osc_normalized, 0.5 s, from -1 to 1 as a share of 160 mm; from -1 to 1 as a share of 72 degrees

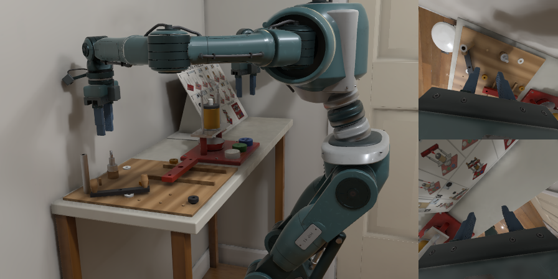R 348 -370 152, 0 0 -100, -48 -88 0, 59. L 531 313 165, 0 0 -100, 12 -99 0, 37. Base. Camera -170 1353 455, 35 -90 -26, -93 -36 -3

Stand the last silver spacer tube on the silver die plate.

[0.000, 0.000, 0.000, 0.000, 0.000, 0.000, -0.07, 0.133, 0.407, -0.140, 0.000, 0.000, 0.000, 0.32, 0.000, 0.000, 0.000]
